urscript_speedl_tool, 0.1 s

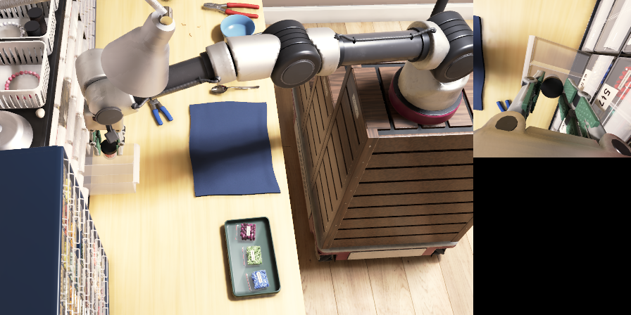R -254 1119 741, -6 100 -1, -100 -6 -7, 38. Camera 1250, 4 84 53, 100 -4 0

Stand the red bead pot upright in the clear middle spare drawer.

speedl(in_tool([-0.009, 0.006, 0.012, 0.00, 0.00, 0.00]), a=5)
rq_move(255)
